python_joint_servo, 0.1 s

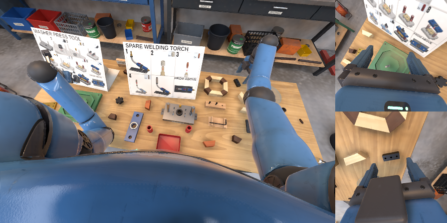R joints 13 57 43 0 -100 -123, 705 -366 72, 0 0 -100, 94 34 0, 82. L joints 47 20 127 0 -107 150, 420 587 187, 43 48 -77, 38 -87 -32, 94. Torso joints 599. Base. Camera 92 10 683, 43 7 -90, 17 -99 0
right.servo_j([0.236, 0.993, 0.756, -0.001, -1.751, -2.150])
right.gripper.move(0.082)
left.servo_j([0.828, 0.340, 2.222, -0.006, -1.867, 2.620])
left.gripper.move(0.094)
torso.move(0.599)
base.move(0.000, 0.000, 0.000)

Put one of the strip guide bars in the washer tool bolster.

right.servo_j([0.236, 0.991, 0.746, -0.001, -1.738, -2.150])
left.servo_j([0.829, 0.340, 2.222, -0.006, -1.866, 2.619])
